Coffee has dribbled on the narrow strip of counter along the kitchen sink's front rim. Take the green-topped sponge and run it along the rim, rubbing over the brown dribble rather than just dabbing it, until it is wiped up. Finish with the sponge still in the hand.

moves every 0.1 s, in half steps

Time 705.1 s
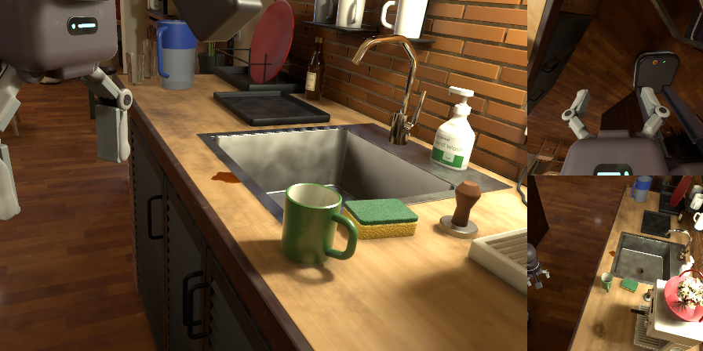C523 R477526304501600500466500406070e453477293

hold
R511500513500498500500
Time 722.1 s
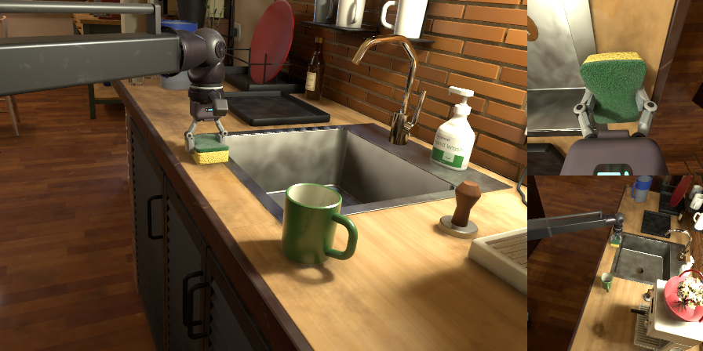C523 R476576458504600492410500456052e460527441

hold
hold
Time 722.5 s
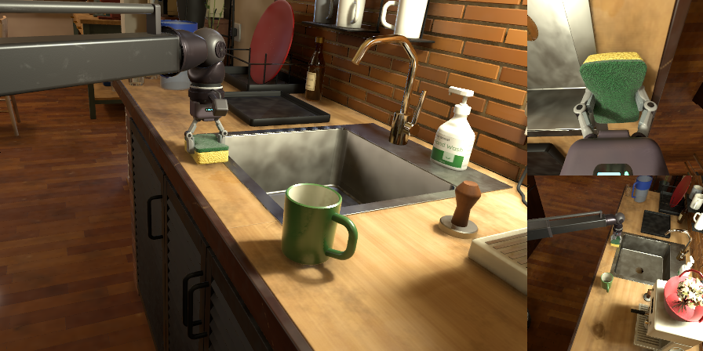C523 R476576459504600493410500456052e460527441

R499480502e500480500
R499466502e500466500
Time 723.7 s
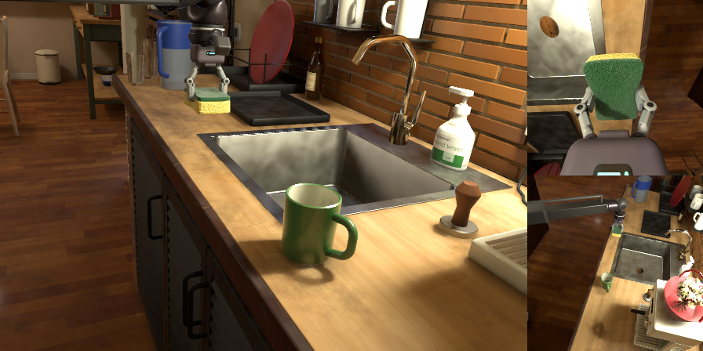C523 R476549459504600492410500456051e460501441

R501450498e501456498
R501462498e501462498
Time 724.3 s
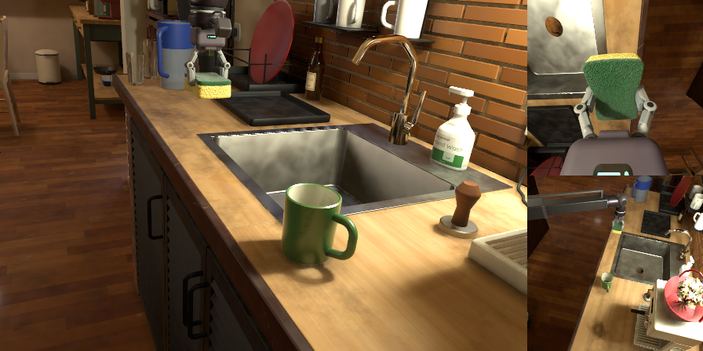C523 R476542459503600493410500456051e460493441

hold
hold
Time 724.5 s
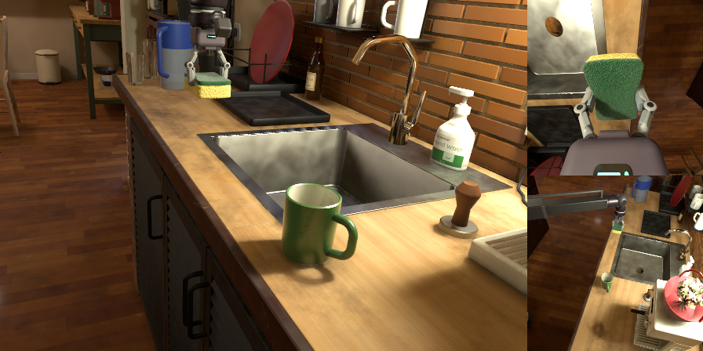C523 R476542459503600493410500456051e460493441

hold
hold
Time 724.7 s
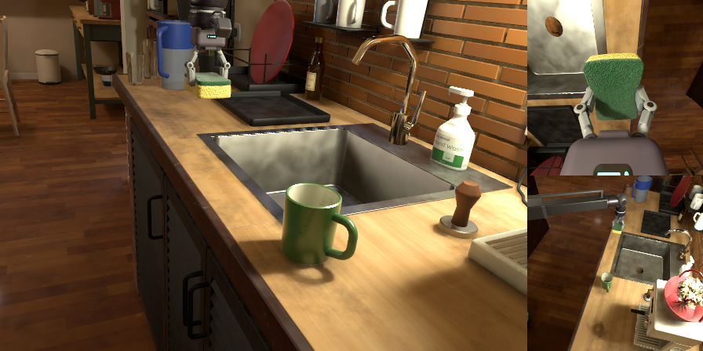C523 R476542459503600493410500456051e460493441

hold
hold
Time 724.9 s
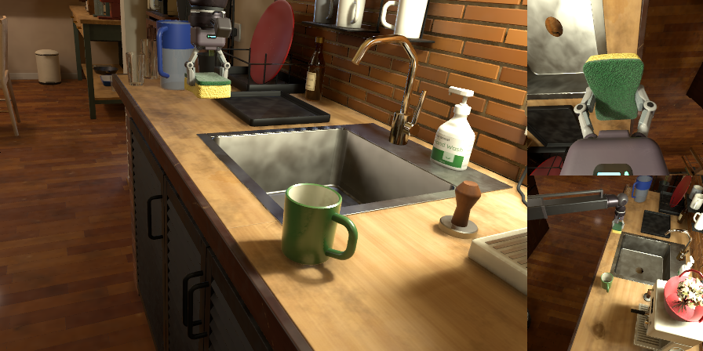C523 R476542459503600493410500456051e460493441

hold
hold
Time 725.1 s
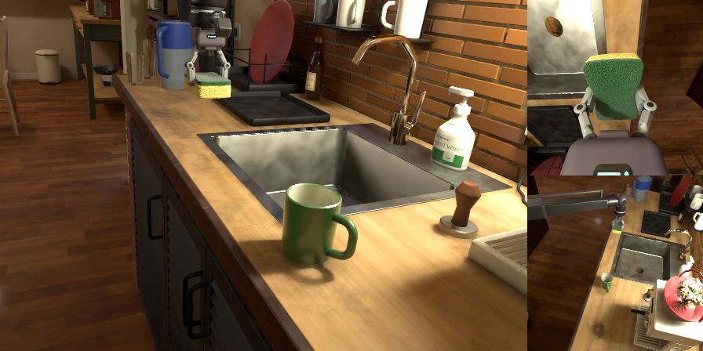C523 R476542459503600493410500456051e460493441

hold
hold
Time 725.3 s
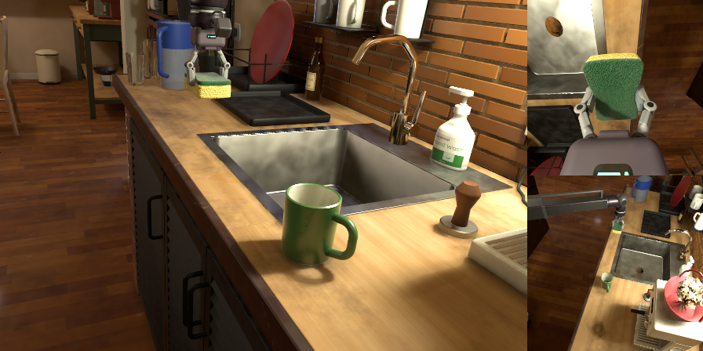C523 R476542459503600493410500456051e460493441

hold
hold
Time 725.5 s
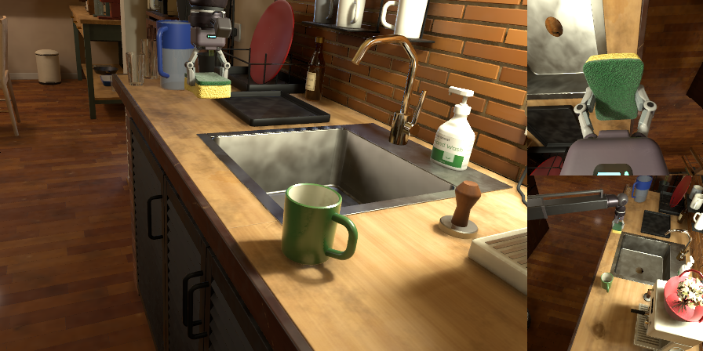C523 R476542459503600493410500456051e460493441

done
